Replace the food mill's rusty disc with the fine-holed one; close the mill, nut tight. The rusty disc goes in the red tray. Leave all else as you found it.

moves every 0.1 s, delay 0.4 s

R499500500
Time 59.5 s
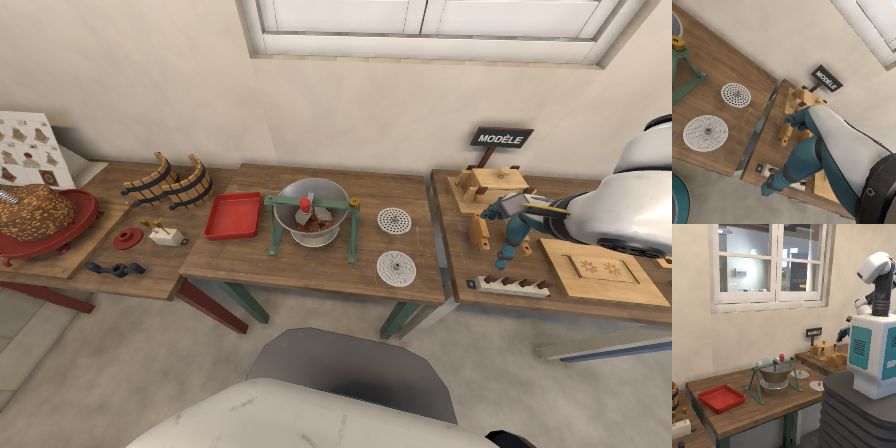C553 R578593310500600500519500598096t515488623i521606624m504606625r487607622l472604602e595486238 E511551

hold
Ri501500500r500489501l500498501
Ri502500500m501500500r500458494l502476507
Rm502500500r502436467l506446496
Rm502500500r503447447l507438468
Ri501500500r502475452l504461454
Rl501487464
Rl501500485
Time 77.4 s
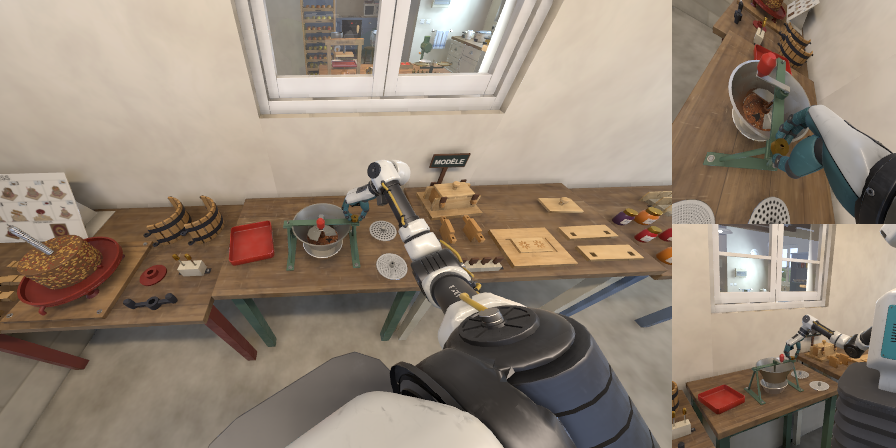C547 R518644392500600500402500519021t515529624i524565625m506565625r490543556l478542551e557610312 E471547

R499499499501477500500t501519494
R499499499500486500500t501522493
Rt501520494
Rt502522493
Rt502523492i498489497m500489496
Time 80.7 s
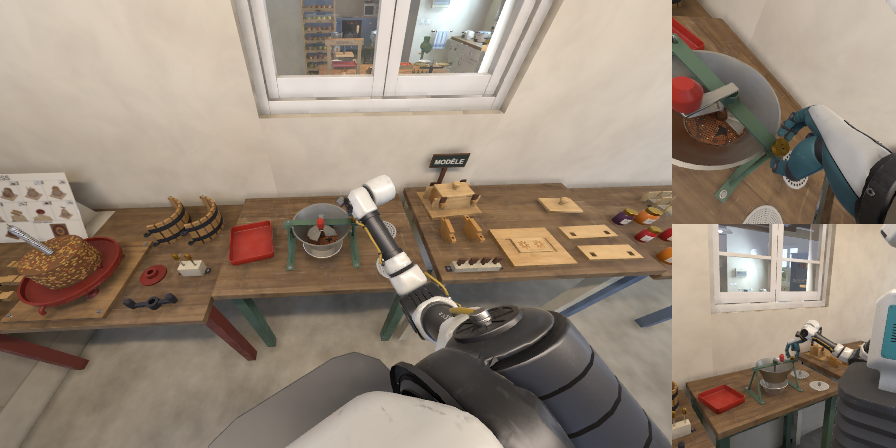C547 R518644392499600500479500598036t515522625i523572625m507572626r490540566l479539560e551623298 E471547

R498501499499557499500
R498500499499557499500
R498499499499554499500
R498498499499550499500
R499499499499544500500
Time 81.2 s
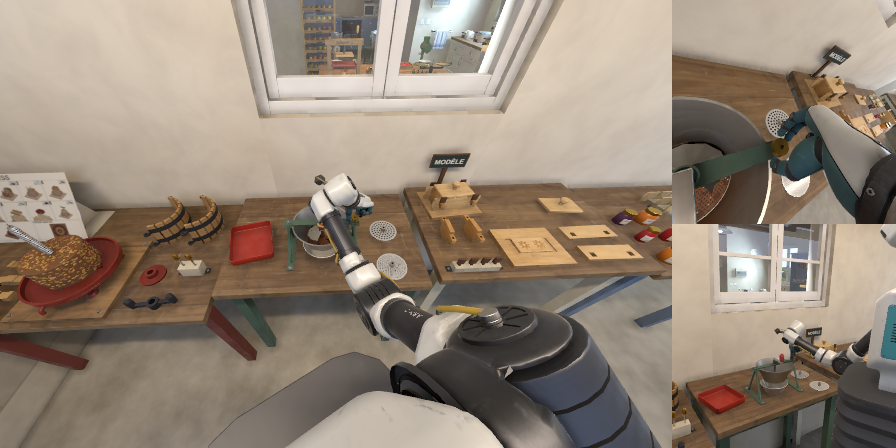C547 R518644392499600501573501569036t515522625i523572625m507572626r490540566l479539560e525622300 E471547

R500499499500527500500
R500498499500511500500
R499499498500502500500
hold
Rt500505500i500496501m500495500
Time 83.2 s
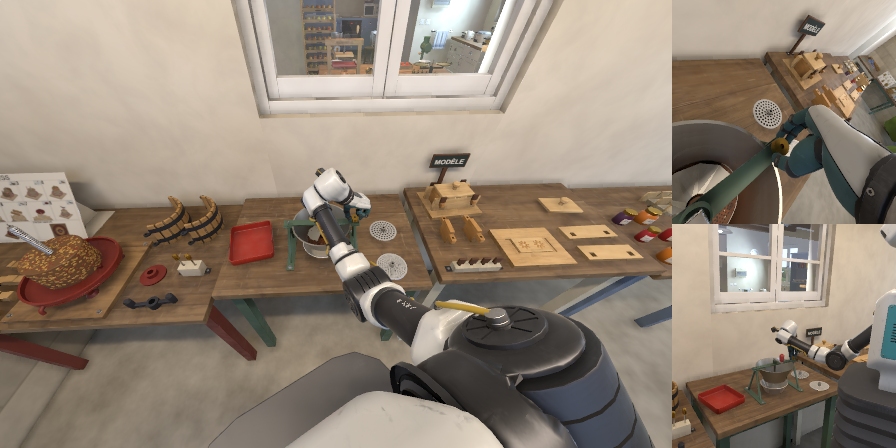C547 R518644392499600500580501560021t516530624i524566625m506565625r490540561l479539556e519617305 E471547

R499499499501444500500
R499500499500446500500
R499500499499446501500t501523492r499501499l500501499
R499499499499447501500
R499499499500447501500
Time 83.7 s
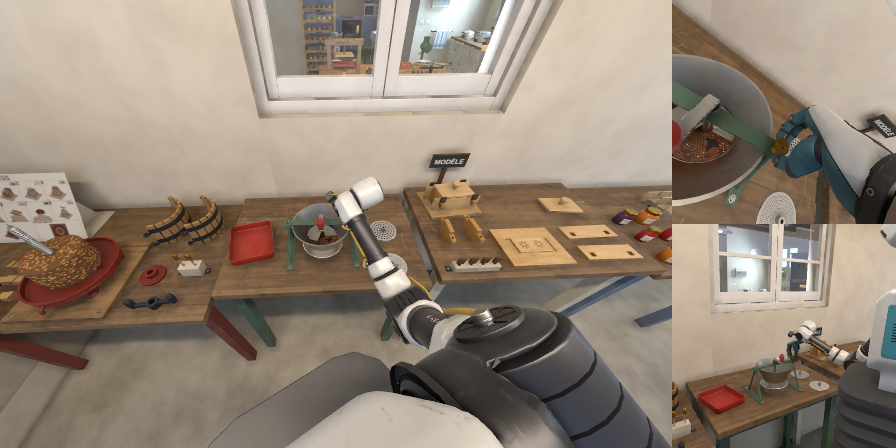C547 R518644392501600500489500599021t516529624i524566625m506565625r490540558l479540553e542625297 E471547

R498499499500449501500r500501499l500501499
R498500499500450500500
R499500499500451500500
R498499499500458500500
R498499499500467500500
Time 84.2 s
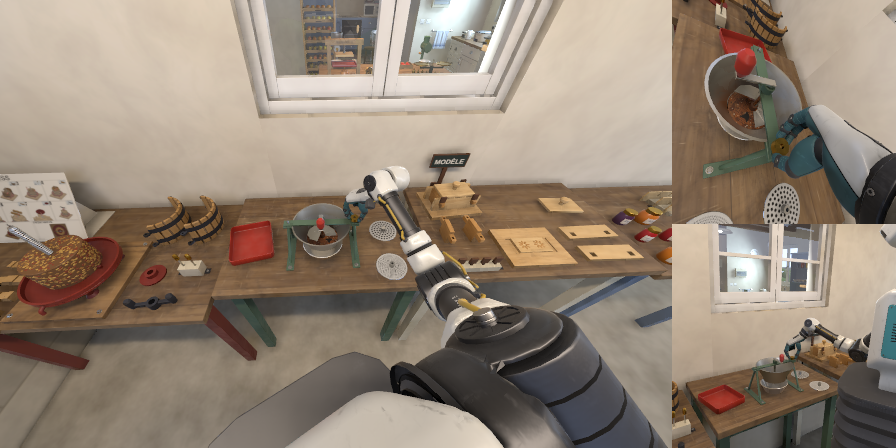C547 R518644392501600500411500546021t516529624i524566625m506565625r490541557l478541552e560614306 E471547

R499499499500471500500
R499499498500473500500
R498499498500481499500
hold
Rt500523492m500490496r500501499
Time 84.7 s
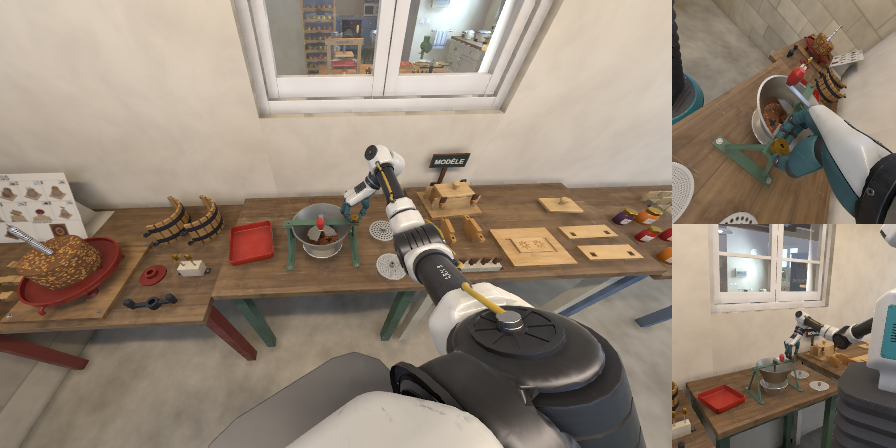C547 R518644392500600500404500473021t516529624i524566625m506565625r490542556l478542551e546600322 E471547

hold
Rt500520493i499491497m500491496
Rt500509498i499496499m500496499
R500499498500501500500t500499500i500501500m500501500r500499501
R500499499500502500500t500498500i500503500m500503500
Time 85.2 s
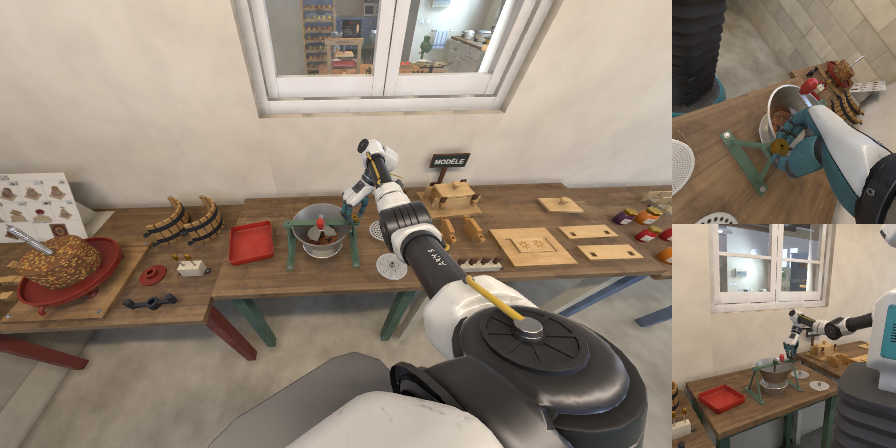C547 R518644392500600500412500452021t515529624i524565625m506564625r490543556l478542551e537589329 E471547

R501500499501504500500t500496500i500505500m500505500
R501500499501513499500t500494500i500508500m500507500r500499504l500498503
R501501499500523499500i500504500l500499503
R500501498500529500500t500497500r500497504l501498506
R500500498500532501500m501501500r500499505l500500504
R500500498500540501500t500501500
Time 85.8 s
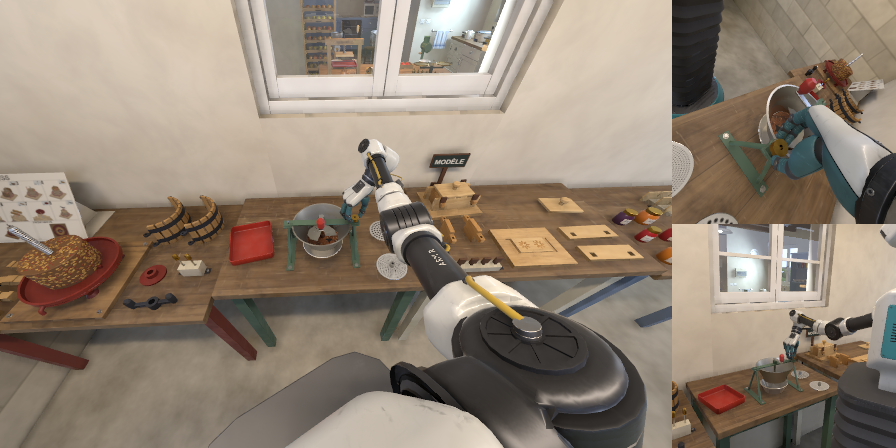C547 R518644392500600500411500455028t515525624i524568625m506567625r490542556l478542551e538590328 E471547

R499500498500547500500r500501503l500500502
R499500497500550500500r500500502
R498499498501551501500r500500502l501499502
R498499499501552501500l501499502
R498500499500553500500
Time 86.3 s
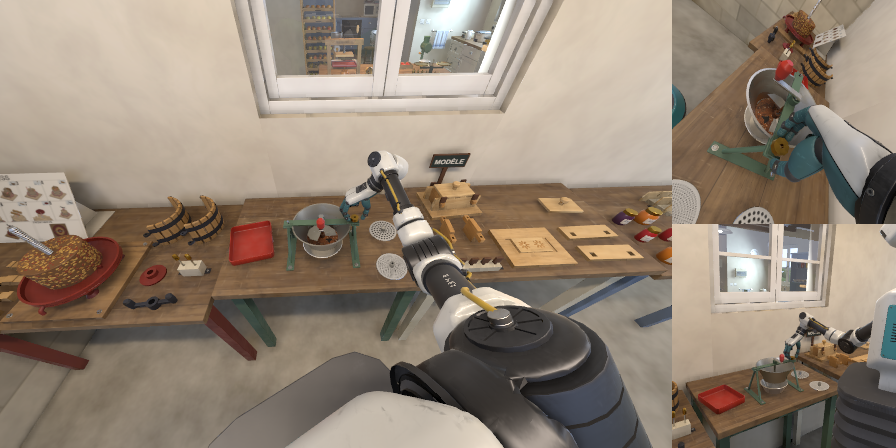C547 R518644392500600500400500508037t515521624i524572625m506573625r490540563l478540557e554607316 E471547

R498500499500554500500
R498500499500555500500
R498500499500555499500
R498500500499556499500
R498501500499557499500
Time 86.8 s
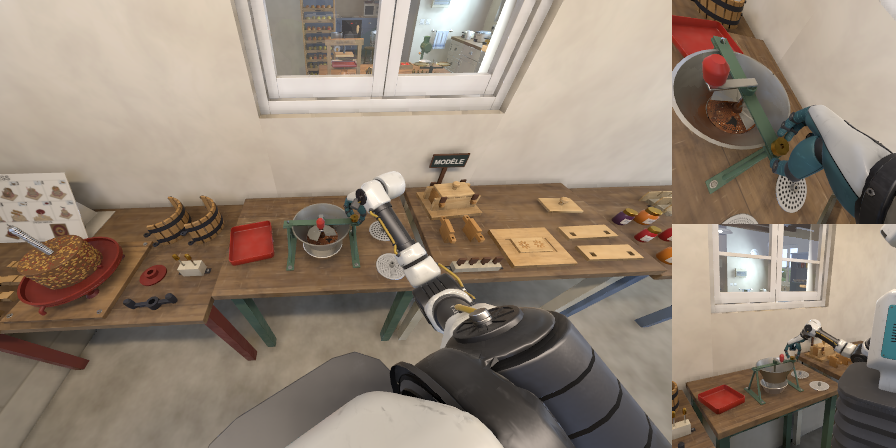C547 R518644392500600500448500585036t515521625i524572625m507573625r490540566l479539559e556620300 E471547

R498500500499557499500
R498500499499557499500
R498500499499557499500
R498499499499555499500
R498498499499550500500
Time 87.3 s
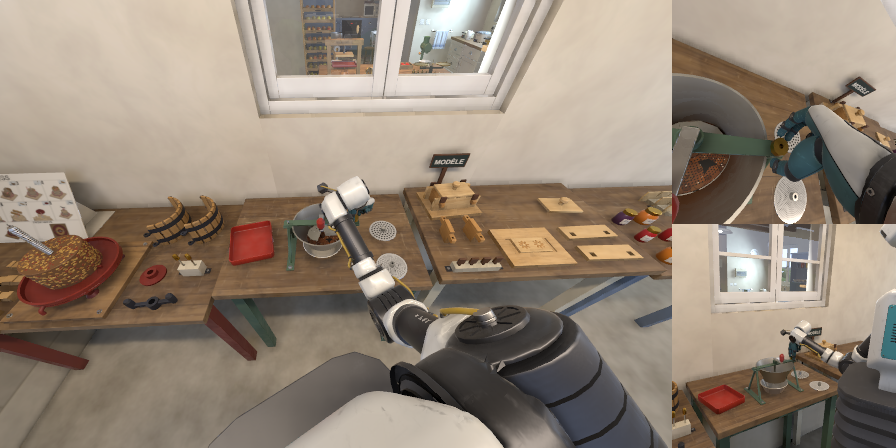C547 R518644392499600501545500589036t515521625i524572625m507573625r490540566l479539560e531624298 E471547

R498498499500544500500
R499499499500527499500
hold
R500499498500502500500
R500499498
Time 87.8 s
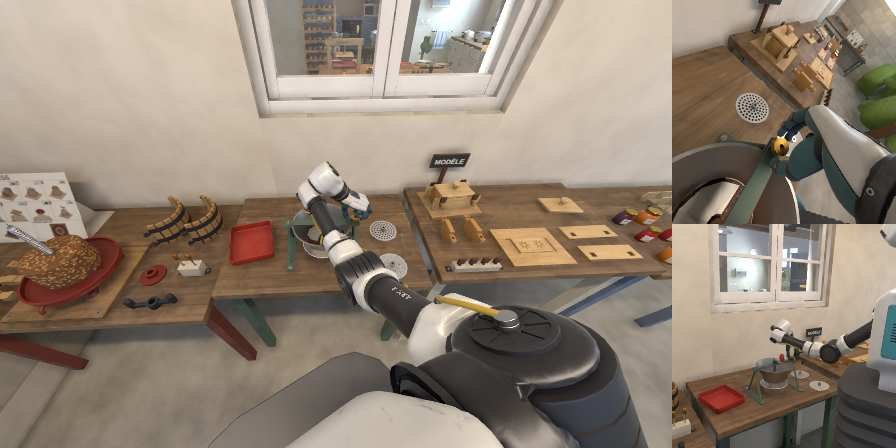C547 R518644392499600500599500511036t515521625i524572625m507573625r490540566l479539560e514608312 E471547

hold
hold
hold
R499500499500499500500t500505500i500496500m500495500
hold
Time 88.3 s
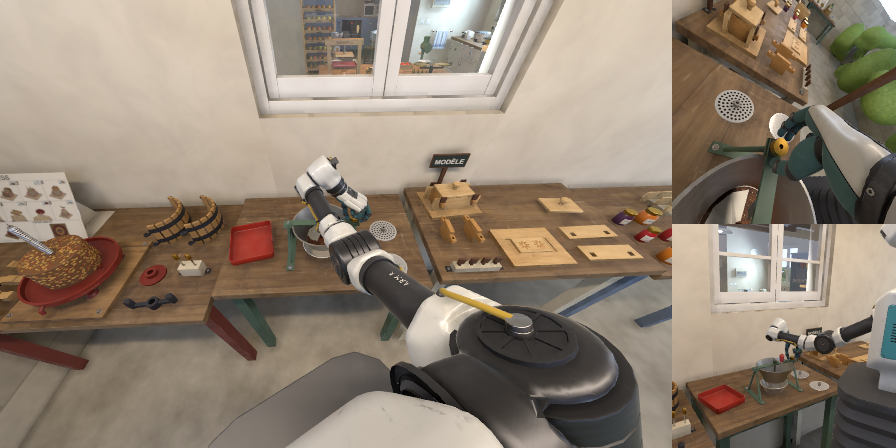C547 R518644392500600500599500486036t515521625i524572625m507573625r490540566l479539560e511600317 E471547

R499500499500499500500t500505500i500496500m500495500
R499500499500498500500t500505500i500496500m500495500
R499499499500496500500t500505500i500496500m500495500
R499499499500491500500t499500500i500501500m500499500
R499500499500477500500t500509497i499497499m499496498r500500499l500500499
R499500498500462500500t501517495i499493498m499492496r500500497l500500497
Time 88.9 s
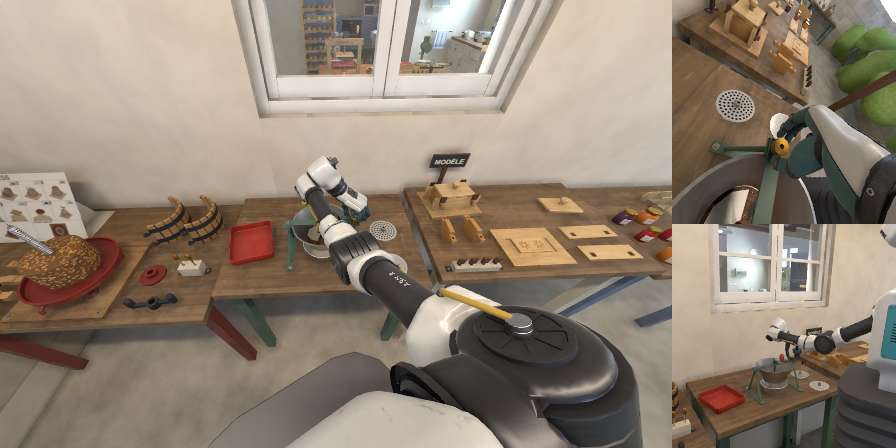C547 R518644392500600500599500488027t515526625i524568625m507568625r490540566l479539560e511600317 E471547

R500500498500451500500t501518494i499491498m500491496
R500499498501445500500t501514496r500500497
R500499498501444500500r500500497l501501498
R500499499500443500500t500516495m500491497l501501498
R500499499500443500500r500500497l501501498
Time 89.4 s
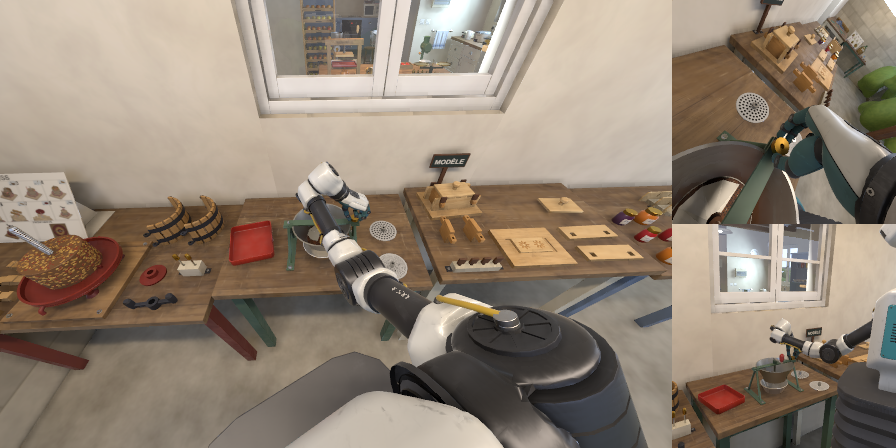C547 R518644392500600500596500529022t516530624i524567625m506566625r490540564l479539558e514610310 E471547

R500499499501444500500t500517495i499492498r500500497l500500498
R500499499501445500500t501519493i499491497m500490496l500500498
R500499499500445500500t501522493i498489497m500489496r500501497l500500498
R499499499500446500500l500501498
R499499499500446500500t501521493
